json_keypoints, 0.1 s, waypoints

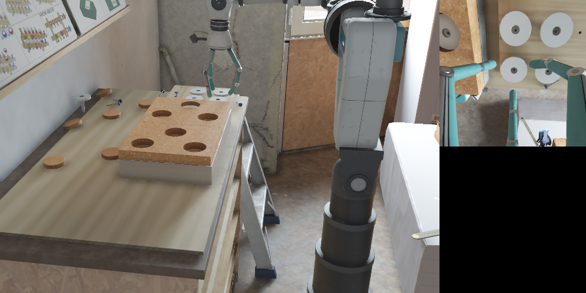R 397 -553 97, 1 2 -100, -48 -88 -2, 69, tips 0 -41 199, 35 21 200, -35 21 199. Base. Camera 167 1117 690, 12 -90 -43, -99 -14 1
{"arm": {"points": [394.9, -555.2, 216.7, 417.7, -513.9, 97.8, 375.5, -591.8, 95.6], "thumb": [0.0, -41.2, 199.4], "index": [35.1, 20.6, 199.6], "middle": [-34.7, 20.6, 199.4]}, "base": [0.0, 0.0, 0.000]}

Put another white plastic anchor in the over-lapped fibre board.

{"arm": {"points": [394.6, -555.7, 213.4, 416.2, -515.6, 93.8, 374.0, -594.2, 93.1], "thumb": [0.0, -41.6, 199.7], "index": [35.5, 20.7, 199.9], "middle": [-35.0, 20.8, 199.5]}, "base": [0.1, -0.6, 0.000]}
